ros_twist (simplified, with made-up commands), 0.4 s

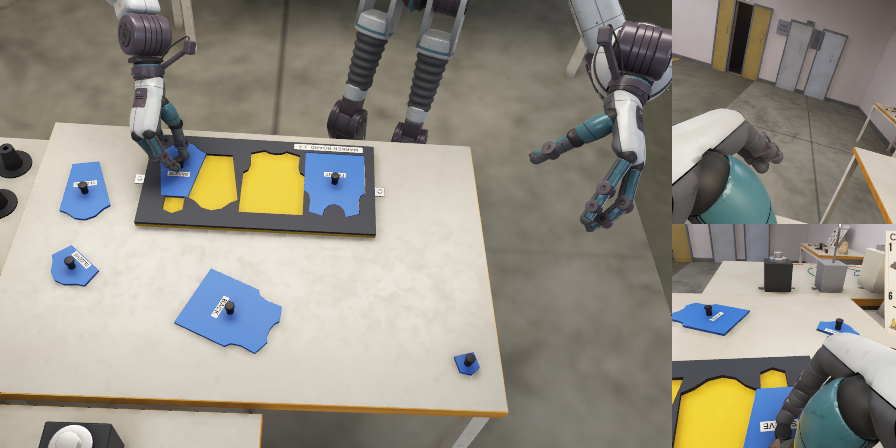R 679 -261 38, 2 46 -89, 100 0 2, 6, tips 21 39 153, 24 76 156, 9 55 79. L 650 457 316, 57 -48 -67, -71 -70 -10, 119, tips 21 13 152, 30 -130 154, 6 -130 154. Camera 1408 330 1089, -56 -18 -81, -39 92 7

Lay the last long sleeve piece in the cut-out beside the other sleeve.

right_twist: {linear: {x: -0.003, y: -0.024, z: 0.026}, angular: {x: 0.00, y: 0.00, z: 0.00}}
right_gripper: {position: 0.017}
right_thumb: {thumb_x: -0.001, thumb_y: -0.024, thumb_z: 0.001}
right_index: {index_x: -0.002, index_y: 0.022, index_z: -0.003}
right_middle: {middle_x: 0.000, middle_y: -0.008, middle_z: 0.013}
left_twist: {linear: {x: 0.000, y: 0.000, z: 0.000}, angular: {x: 0.00, y: 0.00, z: 0.00}}
left_gripper: {position: 0.119}
left_thumb: {thumb_x: 0.000, thumb_y: 0.000, thumb_z: 0.000}
left_index: {index_x: 0.000, index_y: 0.000, index_z: 0.000}
left_middle: {middle_x: 0.000, middle_y: 0.000, middle_z: 0.000}
